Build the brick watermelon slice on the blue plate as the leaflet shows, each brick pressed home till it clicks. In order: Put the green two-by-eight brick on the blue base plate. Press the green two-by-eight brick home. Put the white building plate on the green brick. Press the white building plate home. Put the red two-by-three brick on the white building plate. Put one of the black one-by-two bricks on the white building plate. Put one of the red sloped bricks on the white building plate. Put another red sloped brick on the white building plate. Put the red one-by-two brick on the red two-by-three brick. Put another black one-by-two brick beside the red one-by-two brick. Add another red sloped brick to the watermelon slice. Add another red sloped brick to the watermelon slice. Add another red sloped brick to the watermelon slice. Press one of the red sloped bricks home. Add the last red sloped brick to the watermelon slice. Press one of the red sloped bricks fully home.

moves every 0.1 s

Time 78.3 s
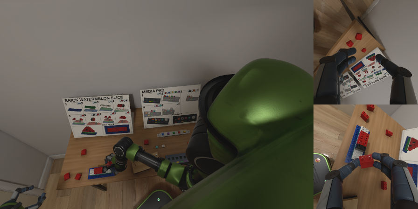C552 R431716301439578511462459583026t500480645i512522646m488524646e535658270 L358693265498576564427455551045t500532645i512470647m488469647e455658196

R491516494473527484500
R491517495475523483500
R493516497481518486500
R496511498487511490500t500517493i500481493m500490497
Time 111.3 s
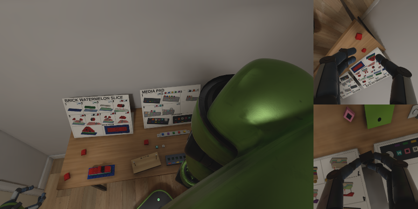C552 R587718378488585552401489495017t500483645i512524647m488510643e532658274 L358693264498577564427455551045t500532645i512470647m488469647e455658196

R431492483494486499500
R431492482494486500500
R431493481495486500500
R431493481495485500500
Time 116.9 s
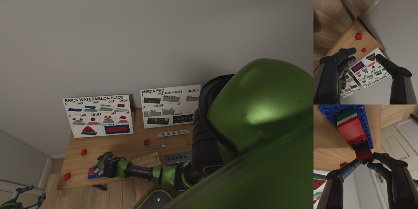C552 R412720298435574487494477403018t500481645i512523647m488510643e531658272 L358693264498576564427455551045t500532645i512470647m488469647e456658196

R501505499
R500506499
R500507499
hold
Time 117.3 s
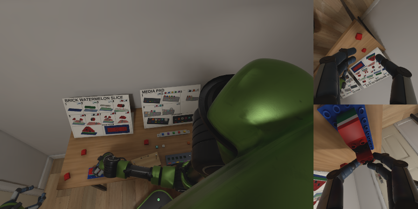C552 R411721298434574487494477403018t500482645i512523646m488510643e530658273 L358693265498576564427455551045t500532645i512470647m488469647e455658196

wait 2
R501502499t500508497i500487496
R501500499t500503499i500495499
Rt500499500i500501500m500501500
R501500499t500498500i500502500m500502500
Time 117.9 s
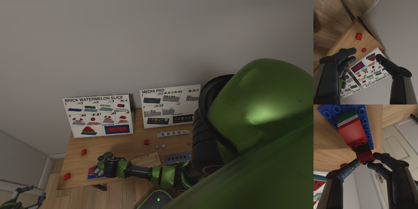C552 R411721298435575487494477403020t500481645i512525646m488510643e530658272 L358693264498576564427455551045t500532645i512470647m488469647e455658196

Rt500496500i500503500m500504500
R501498499t500496500i500504500m500505500
R502495500500500500500t500489500i500509500m500516502
R502490500500500499500i500506500m500515503
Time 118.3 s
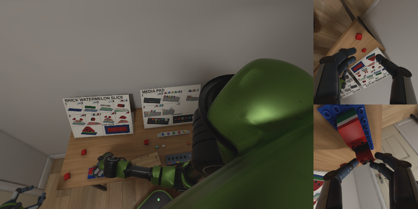C552 R412720298435575487494477403035t500473645i512531647m488519644e530658273 L358693264498576564427455551045t500532645i512470647m488469647e456658196

R505481503500499496500t500493500i500501500m500513503
R510472506501499493500m500507502
R519464513502498489500m500504501
R529462519502497485500
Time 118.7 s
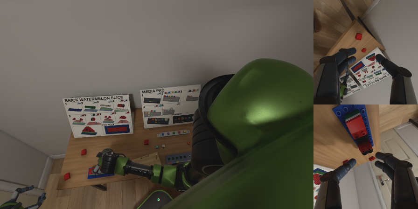C552 R415712301442580487493479402044t500469645i512530647m488529647e531658272 L358693264498576564427455551045t500532645i512470647m488469647e456658196

R540466526503496481500
R547472530503495478500
R552480534503495477500
R554486536503495477500
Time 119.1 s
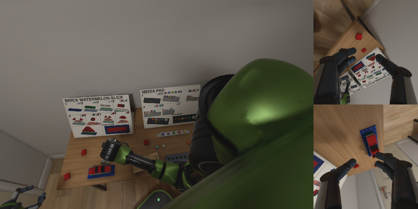C552 R431703311463592487494484402044t500469645i512530647m488530647e532658272 L358693264498576564427455551045t500532645i512470647m488469647e455658196

R556493537504495477500
R556498537504495476500
R556503537504495476500
R556507537504495476500
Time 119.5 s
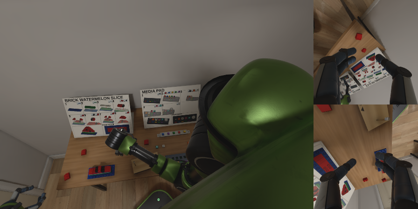C552 R450703323489599489496489401044t500469645i512530647m488530647e531658272 L358693264498576564427455551045t500532645i512470647m488469647e456658196

R556512536504495477500
R555517535504495477500
R553523534504496477500
R550528533504496477500
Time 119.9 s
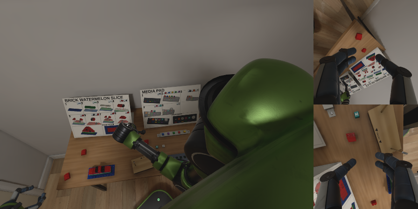C552 R468709335515599493499493400044t500469645i512530647m488530647e531658272 L358693264498576564427455551045t500532645i512470647m488469647e455658196

R544533529503496479500
R537536524503496481500
R527536517503497485500
R518533511503497489500
